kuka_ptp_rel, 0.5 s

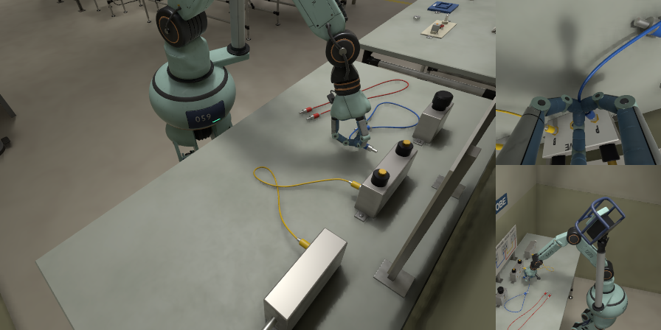R joints -29 33 100 -29 22 1, 519 269 902, 36 7 -93, 56 78 27, 0, tips 0 0 131, 8 7 130, -8 5 131. Torso joints 269. Camera 941 -205 1430, -66 26 -71, 42 90 -6

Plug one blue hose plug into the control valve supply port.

PTP_REL {A1 1.72, A2 3.59, A3 -3.92, A4 2.76, A5 -0.81, A6 -5.40}
GRIP(4.3)
SET_thumb({thumb_x 0.0, thumb_y -6.6, thumb_z 8.3})
SET_index({index_x 9.7, index_y 5.2, index_z 12.4})
SET_middle({middle_x -8.7, middle_y 5.4, middle_z 13.4})
